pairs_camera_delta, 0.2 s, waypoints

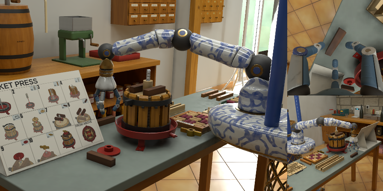R -168 58 1729, -4 96 26, 76 20 -62, 62, tips 0 -38 146, 34 20 146, -34 20 146. Base. Camera 572, 4 -97 -25

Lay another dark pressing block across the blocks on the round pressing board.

position x=+0 y=+22 z=+5 rotation rx=-0.4 ry=-0.1 rz=+0.2 grip=-1 thumb thumb_x=+0 thumb_y=+0 thumb_z=+0 index index_x=+0 index_y=-1 index_z=+0 middle middle_x=+1 middle_y=-1 middle_z=+0 | base forward=+0 left=+0 turn_left=+0.0
